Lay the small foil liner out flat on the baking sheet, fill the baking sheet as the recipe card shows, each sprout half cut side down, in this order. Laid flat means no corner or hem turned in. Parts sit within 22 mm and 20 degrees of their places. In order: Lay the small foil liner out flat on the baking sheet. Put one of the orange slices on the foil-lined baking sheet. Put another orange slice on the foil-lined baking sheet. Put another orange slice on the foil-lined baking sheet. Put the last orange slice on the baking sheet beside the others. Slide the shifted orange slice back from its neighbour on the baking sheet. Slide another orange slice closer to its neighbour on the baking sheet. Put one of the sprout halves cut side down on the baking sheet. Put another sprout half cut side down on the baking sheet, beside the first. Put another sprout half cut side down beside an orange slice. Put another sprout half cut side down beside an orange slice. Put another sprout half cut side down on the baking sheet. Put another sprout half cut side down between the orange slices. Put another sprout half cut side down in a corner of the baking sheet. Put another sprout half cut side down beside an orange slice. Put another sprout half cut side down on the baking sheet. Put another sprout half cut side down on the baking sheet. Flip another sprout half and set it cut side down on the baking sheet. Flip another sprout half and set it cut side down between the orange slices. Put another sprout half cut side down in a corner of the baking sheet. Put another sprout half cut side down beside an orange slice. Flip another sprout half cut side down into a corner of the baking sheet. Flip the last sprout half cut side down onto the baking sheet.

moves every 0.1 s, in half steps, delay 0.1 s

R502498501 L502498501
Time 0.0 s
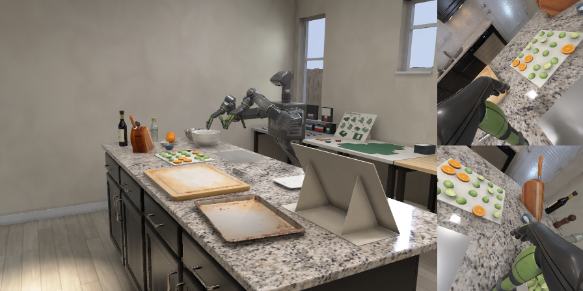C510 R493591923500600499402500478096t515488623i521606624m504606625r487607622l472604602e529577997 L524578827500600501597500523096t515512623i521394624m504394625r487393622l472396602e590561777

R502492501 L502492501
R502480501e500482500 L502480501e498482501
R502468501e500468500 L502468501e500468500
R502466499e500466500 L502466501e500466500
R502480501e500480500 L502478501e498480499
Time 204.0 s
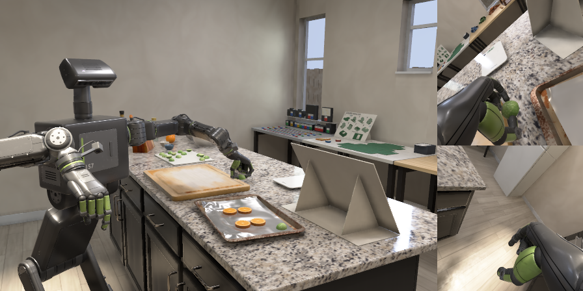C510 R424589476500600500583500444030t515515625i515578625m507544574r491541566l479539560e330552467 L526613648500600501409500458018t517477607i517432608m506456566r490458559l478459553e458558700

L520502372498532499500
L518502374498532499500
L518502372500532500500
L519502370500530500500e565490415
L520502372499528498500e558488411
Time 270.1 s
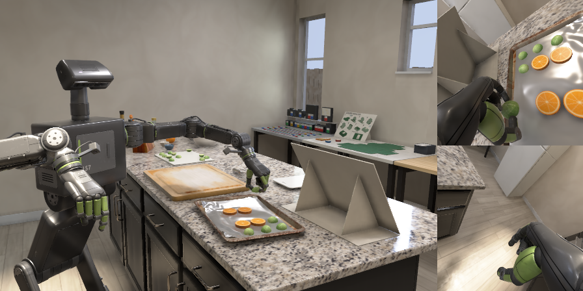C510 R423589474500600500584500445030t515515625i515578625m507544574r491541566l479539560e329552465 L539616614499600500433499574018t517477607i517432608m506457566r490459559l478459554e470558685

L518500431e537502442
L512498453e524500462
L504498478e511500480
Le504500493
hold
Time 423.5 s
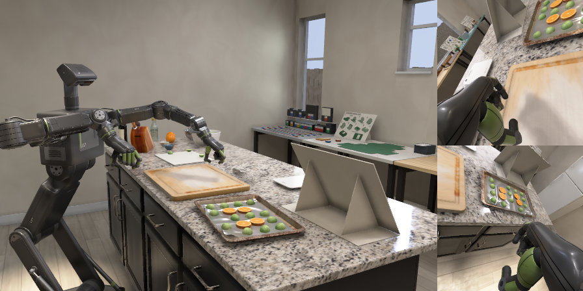C510 R409588610501600499597499477030t516516607i516578608m506544574r490540566l479539560e325548567 L492609715500600499412500547026t516482607i516425608m507456574r490460566l479461559e415546778

B471535501
B476528501
B481522501
B488515501
B494508500
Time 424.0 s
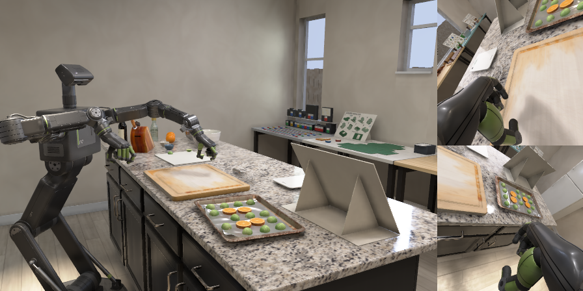C510 R401588627501600499598499478030t516516607i516578608m506544574r490540566l479539560e318548582 L483609732500600499412501547026t516482607i516425608m507456574r490460566l479461559e407546794

hold
hold
hold
hold
hold
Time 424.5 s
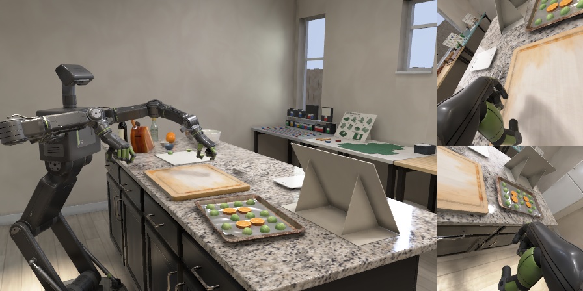C510 R401588627500600500597500478030t516516607i516578608m506544574r490540566l479539560e317548584 L483609732500600500412500547026t516482607i516425608m507456574r490460566l479461559e406546796

hold
hold
hold
hold
hold
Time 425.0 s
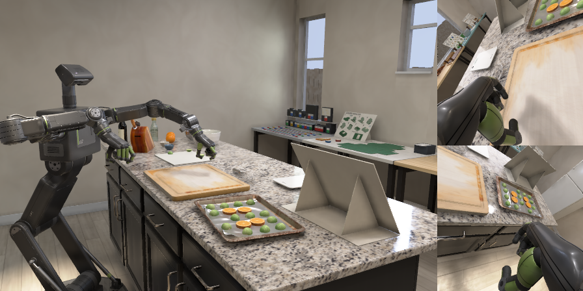C510 R400588627501600500597499478030t516516607i516578608m506544574r490540566l479539560e316548584 L483609733500600500412500547026t516482607i516425608m507456574r490460566l479461559e406546796

L486498525500496500500t500502500i500498500
L475500553500492500500
L464504585500486500500
L452506609500482500500
L447506621500478500500e439496594
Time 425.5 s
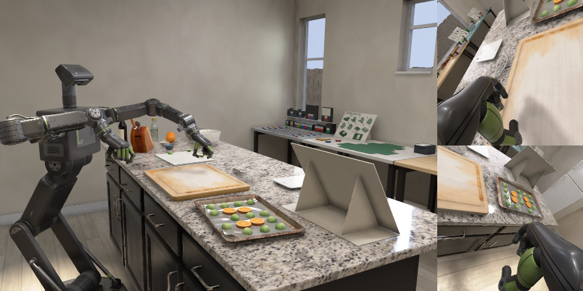C510 R400588627501600500598499478030t516516607i516578608m506544574r490540566l479539560e316548584 L475610749500600500408500538029t516484607i516423608m507456574r490460566l479461559e399545811

L446508624500474500500e435500587
L445506622500472500500
L446508624501472502500
L446508624501470502500
L445506622501468502500
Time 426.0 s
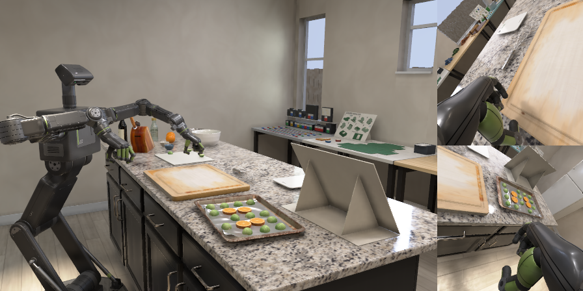C510 R400588627501600500597499478030t516516607i516578608m506544574r490540566l479539560e316548584 L462612779501600499401501516029t516484607i516423608m507456574r490460566l479461559e382547830

L445506622501468502500
L446506624501468502500
L446506624501466502500
L445506622502466499500
L443508620502468499500
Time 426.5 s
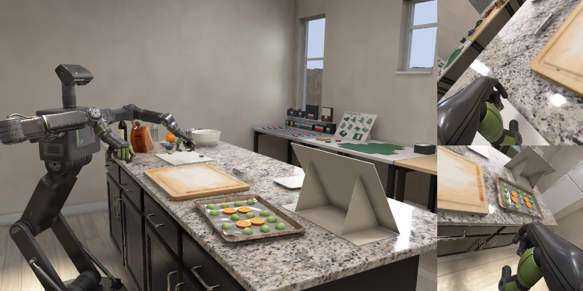C510 R400588627501600499597499478030t516516607i516578608m506544574r490540566l479539560e316548584 L447614812500600499401500485029t516484607i516423608m507456574r490460566l479461559e358557845

L445508620501470502500e421542514
L447506619501470502500e429542508
L445506620500470500500e434538502
L445506620500472500500e439532499
L443508622501472502500e447528496
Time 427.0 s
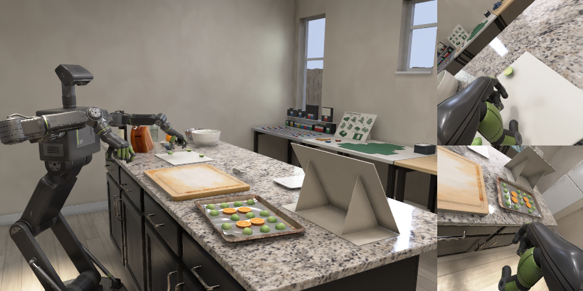C510 R400588627501600499597499478030t516516607i516578608m506544574r490540566l479539560e317548584 L432616845500600499410500457029t516484607i516423608m507456574r490460566l479461559e336568848

L447506619502476501500e457522496
L446506617502478499500
L451506605500482500500
L461508588500488500500
L472512562
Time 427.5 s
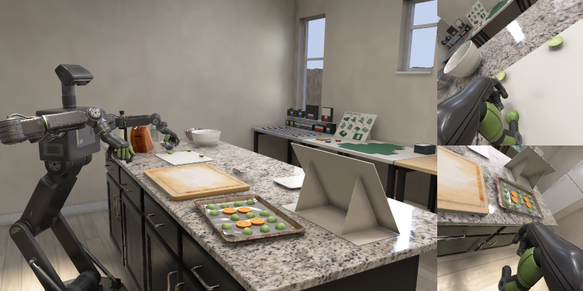C510 R400588628501600499597499478030t516516607i516578608m506544574r490540566l479539560e317548584 L417619879500600499420499439029t516484607i516423608m507456574r490460566l479461559e323573847

L483516536502498499500
L494510514
hold
hold
hold
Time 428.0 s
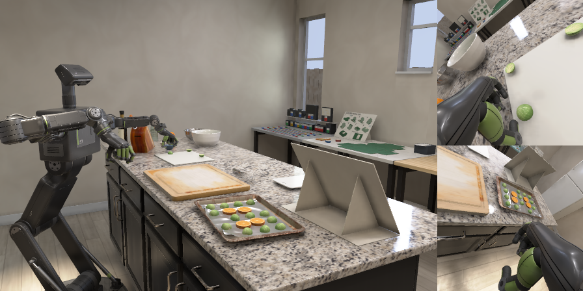C510 R400588628501600499597499478030t516516607i516578608m506544574r490540566l479539560e317548584 L415622884500600500421500439029t516484607i516423608m507456574r490460566l479461559e323573847

hold
L499498496e499508498
L500496494
hold
hold
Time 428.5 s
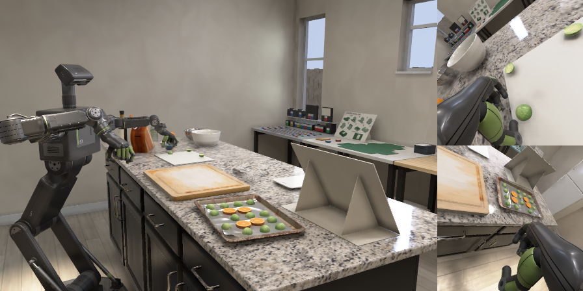C510 R400588628501600499597499478030t516516607i516578608m506544574r490540566l479539560e317548584 L415622883500600500421500439029t516484607i516423608m507456574r490460566l479461559e323574847

L501508489
L503522482
L502534485
L502540491
L501534496
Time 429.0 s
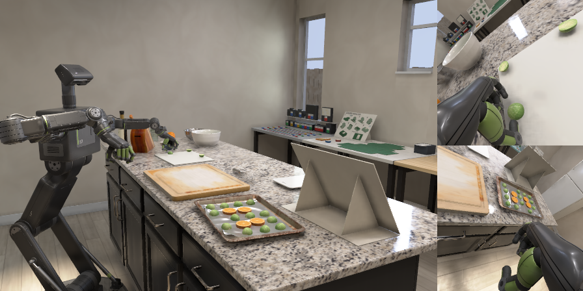C510 R400588628501600499597499478030t516516607i516578608m506544574r490540566l479539560e317548584 L416628880500600500421500439029t516484607i516423608m507456574r490460566l479461559e323574847

L499522498
L499508498
L499500498
Lt501495500i501506500
Lt501488499i501512500
Li501512500
